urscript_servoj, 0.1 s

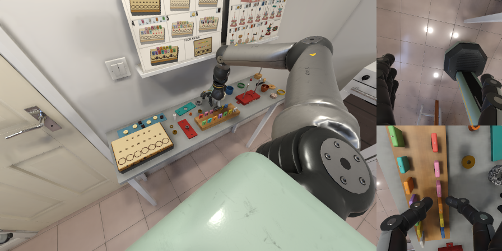R joints 109 68 -126 83 -69 7 114, 512 -541 94, 5 -1 -100, 99 -16 6, 18, tips 0 -19 145, 23 103 129, 0 17 146, -23 103 129. L joints -10 123 16 134 -69 25 -124, 368 364 261, 0 0 -100, 0 -100 0, 126, tips 0 76 145, 23 -74 147, 0 -74 147, -23 -74 147. Torso joints 740. Base. Head -37 51. Camera 115 -47 662, 50 -38 -77, -61 -80 0
servoj([1.8949, 1.1917, -2.2048, 1.4543, -1.2025, 0.1276, 1.9874]) # right
rq_move(218) # right
set_thumb([0.000, -0.019, 0.145]) # right
set_index([0.023, 0.103, 0.129]) # right
set_middle([0.000, 0.017, 0.146]) # right
set_ring([-0.023, 0.103, 0.129]) # right
servoj([-0.1665, 2.1397, 0.2742, 2.3377, -1.2058, 0.4422, -2.1635]) # left
rq_move(0) # left
set_thumb([0.000, 0.076, 0.145]) # left
set_index([0.023, -0.074, 0.147]) # left
set_middle([0.000, -0.074, 0.147]) # left
set_ring([-0.023, -0.074, 0.147]) # left
set_torso([0.740])
set_base([0.000, 0.000, 0.0000])
set_head([-0.6508, 0.8828])

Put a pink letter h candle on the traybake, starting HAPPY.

servoj([1.8749, 1.1866, -2.2036, 1.4504, -1.1848, 0.1253, 1.9910]) # right
rq_move(217) # right
set_base([0.000, 0.000, 0.0001])
